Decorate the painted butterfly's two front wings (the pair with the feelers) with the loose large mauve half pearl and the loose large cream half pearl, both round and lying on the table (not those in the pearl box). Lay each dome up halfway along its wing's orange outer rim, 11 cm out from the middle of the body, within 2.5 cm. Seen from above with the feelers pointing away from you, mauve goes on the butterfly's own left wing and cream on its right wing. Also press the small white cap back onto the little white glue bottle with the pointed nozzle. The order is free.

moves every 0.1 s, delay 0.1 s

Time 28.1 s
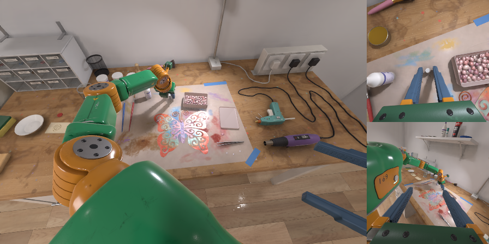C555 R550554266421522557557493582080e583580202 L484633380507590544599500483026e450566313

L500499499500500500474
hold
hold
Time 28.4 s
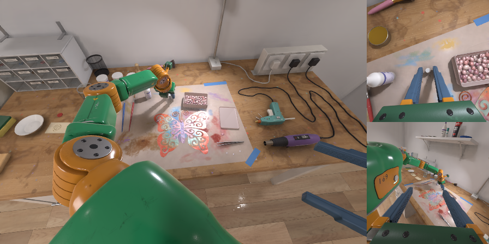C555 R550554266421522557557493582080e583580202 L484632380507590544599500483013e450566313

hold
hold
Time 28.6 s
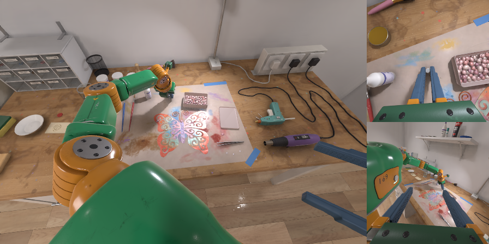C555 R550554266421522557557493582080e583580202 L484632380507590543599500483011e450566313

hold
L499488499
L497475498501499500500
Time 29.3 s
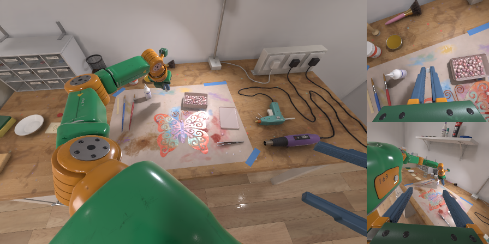C555 R550554266421522557557493582080e583580202 L478613378507589545599500485011e441558311

L460476489
L462488489499499501500
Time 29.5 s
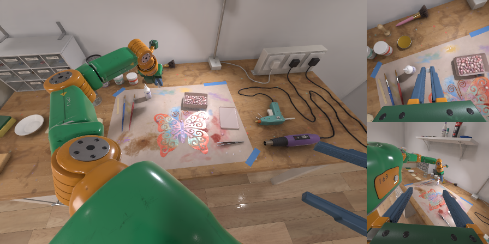C555 R550554266421522557557493582080e583580202 L469608377507589545599500486011e435553308

L470495492499499501500
L480498494
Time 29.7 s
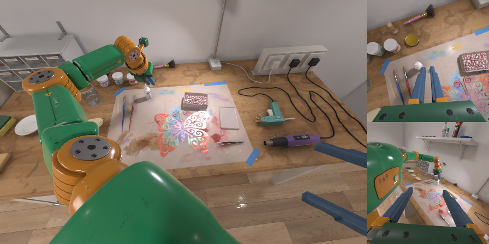C555 R550554266421522557557493582080e584580202 L463606375506590544599500487011e432551305

L490499496
hold
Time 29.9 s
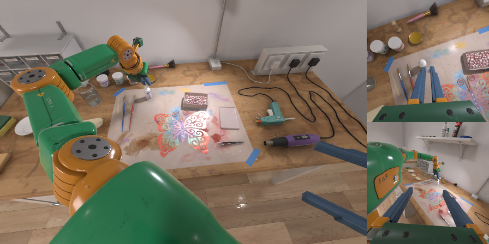C555 R550554266421522557557493582080e583580202 L460606375506590544599500487011e430550304

hold
L500500499
L499500500
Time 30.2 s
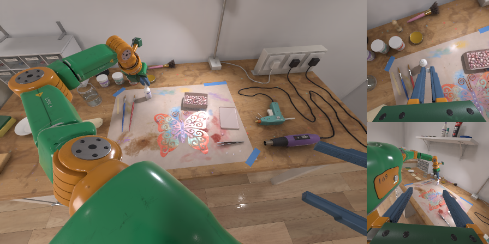C555 R550554266421522557557493582080e583580202 L460606375506590544599500487011e430550304

L497500505
L496499510
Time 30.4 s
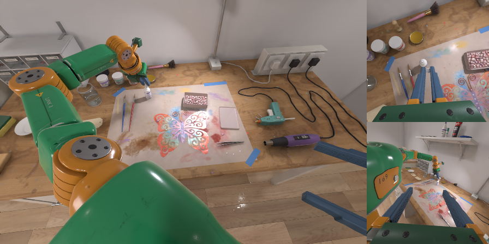C555 R550554266421522557557493582080e583580202 L460607375506590544599500487011e431550304

L494499514500500500500
L494499516
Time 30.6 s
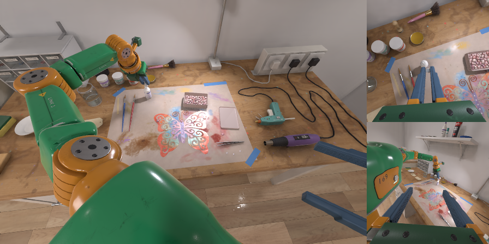C555 R550554266421522557557493582080e583580202 L459607378506590543599500487011e433552306

L495500514
L496502509
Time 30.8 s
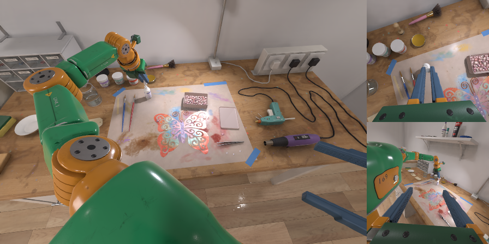C555 R550554266421522557557493582080e583580202 L458607381507590542599499486011e435553308

L497501504
hold
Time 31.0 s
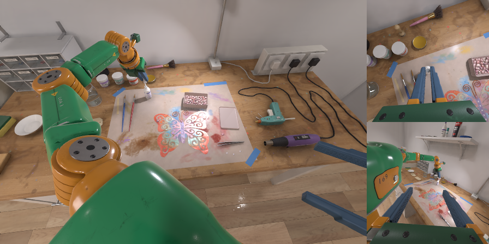C555 R550554266421522557557493582080e583580202 L457608383506590543599499487011e436553308

L500499499
hold
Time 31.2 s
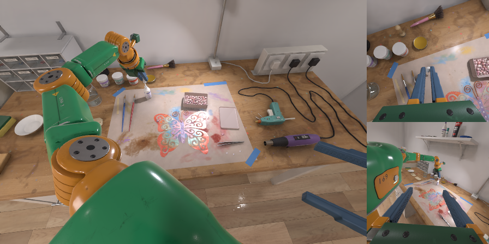C555 R550554266421522557557493582080e583580202 L457607383506590543599500487011e436553308

hold
L501502498
L501504498500499500500
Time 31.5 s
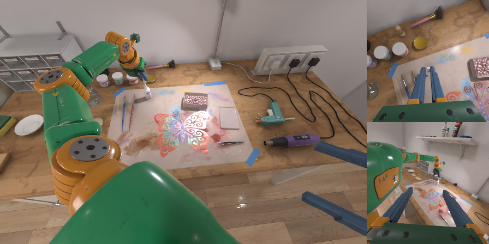C555 R550554266421522557557493582080e583580202 L457608383506590543599500487011e436554308

L500505498
L500504498
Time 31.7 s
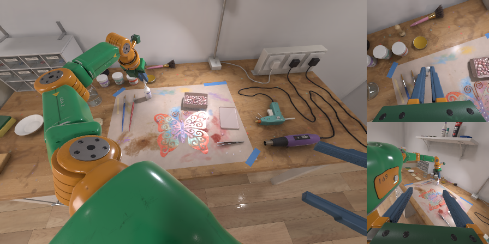C555 R550554266421522557557493582080e583580202 L457609383506590543599500487011e436554308

L500504498
L500505498
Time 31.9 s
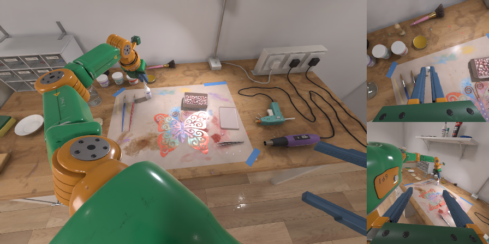C555 R550554266421522557557493582080e583580202 L457610383506590543599500488011e436554308

L500505499
L501505499
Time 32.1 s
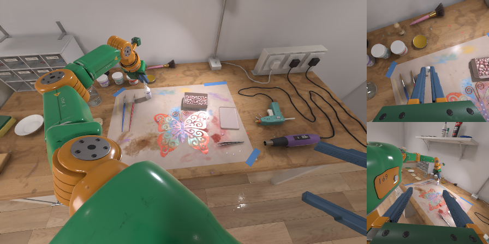C555 R550554266421522557557493582080e583580202 L457611383506590543599500488011e436554308

L501505499
L500504498
